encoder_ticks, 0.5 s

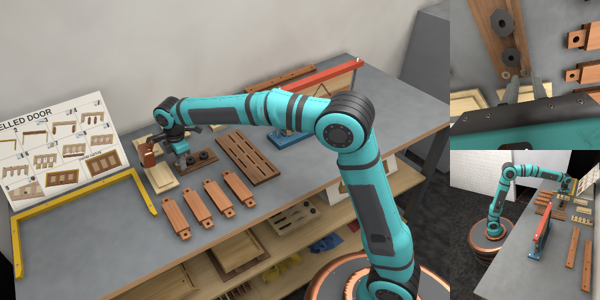R joints -41 18 89 0 73 -59, 641 501 48, 0 0 -100, -98 -17 0, 25. Base. Camera -309 616 915, 72 -22 -66, -35 -93 -8
1583,2251,3061,2048,2877,1375,25,0,0,2048

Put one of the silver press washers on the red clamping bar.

1584,2256,3081,2048,2853,1374,25,0,0,2048
